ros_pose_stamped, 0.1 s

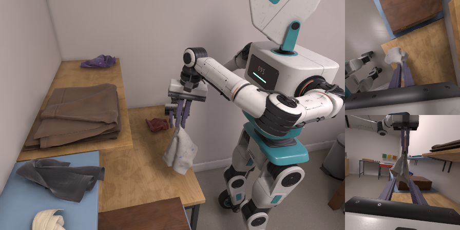R 472 -57 964, 21 98 3, 98 -21 0, 46. L 502 97 1087, 14 -3 -99, 97 -21 14, 9. Base. Camera 677 756 1575, -18 -81 -55, -98 20 3
right_pose: {position: {x: 0.4718, y: -0.0573, z: 0.9645}, orientation: {x: -0.540, y: -0.437, z: -0.559, w: 0.452}}
right_gripper: {position: 0.0460}
left_pose: {position: {x: 0.5015, y: 0.0965, z: 1.0873}, orientation: {x: 0.775, y: 0.628, z: 0.044, w: 0.056}}
left_gripper: {position: 0.0092}
base: {forward: 0.0000, left: 0.0000, turn_left: 0.000}

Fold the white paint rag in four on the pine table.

left_pose: {position: {x: 0.5014, y: 0.0965, z: 1.0874}, orientation: {x: 0.775, y: 0.628, z: 0.044, w: 0.056}}
left_gripper: {position: 0.0043}
base: {forward: 0.0002, left: 0.0000, turn_left: 0.000}
